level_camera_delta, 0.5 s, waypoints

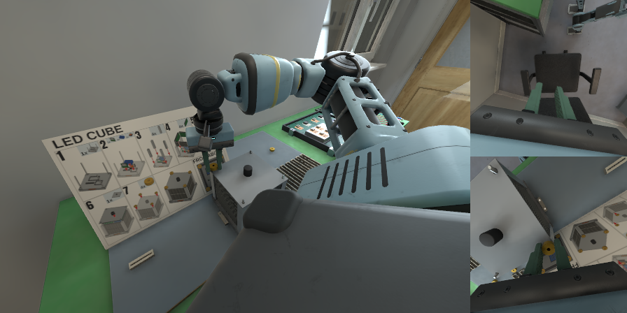R -62 301 338, 0 100 0, -96 0 -28, 22. L -395 194 -276, 0 100 0, 65 0 -76, 26. Base. Head -55 38. Camera 1277, 0 62 79, 100 0 0

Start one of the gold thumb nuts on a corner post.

R500501500500634500478 L500500500
